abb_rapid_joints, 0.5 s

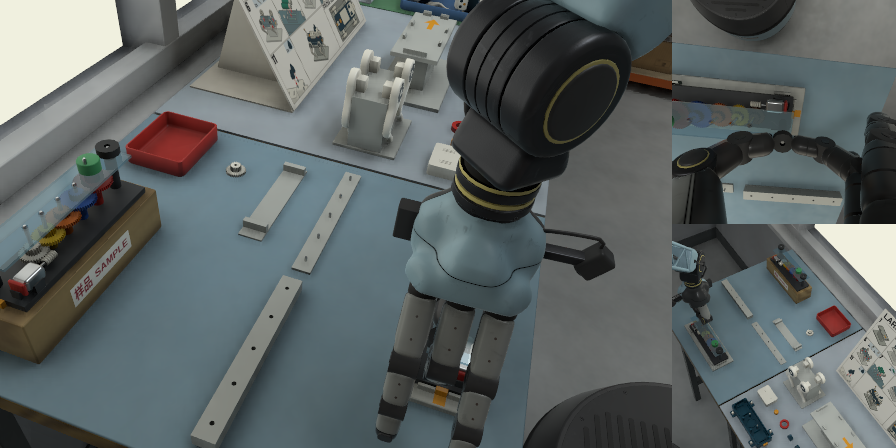R joints 0 24 30 120 -19 40 -47, 553 233 68, 1 0 -100, 1 100 0, 18, tips 0 -23 157, 30 108 171, 0 18 159, -30 94 176. Torso joints 372. Camera 595 589 502, 15 -74 -66, -96 -26 8
MoveAbsJ [-0.3,24.2,29.7,120.2,-18.8,39.5,-47.1], vmax, fine, tool0;
g_MoveTo 18.1;
Set_thumb [0.0,-23.0,157.3];
Set_index [30.3,107.5,170.7];
Set_middle [0.0,18.3,159.5];
Set_ring [-30.3,94.1,175.9];
Set_torso [371.6];

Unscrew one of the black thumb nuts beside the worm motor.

MoveAbsJ [11.2,27.9,44.0,120.4,-28.8,42.0,-93.1], vmax, fine, tool0;
g_MoveTo 3.1;
Set_thumb [0.0,-16.1,154.1];
Set_index [30.3,108.3,169.7];
Set_middle [0.0,7.6,154.5];
Set_ring [-30.3,94.0,175.8];
